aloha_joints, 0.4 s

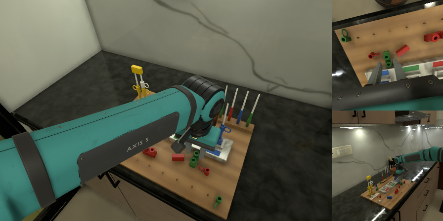R joints 35 7 100 0 73 -20, 600 -371 73, 0 0 -100, 25 97 0, 31. Camera 286 -381 587, 66 19 -72, 22 -97 -6
[0.604, 0.116, 1.749, 0.004, 1.274, -0.353, 0.28]

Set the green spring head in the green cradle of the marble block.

[0.604, 0.117, 1.753, 0.004, 1.266, -0.352, 0.28]
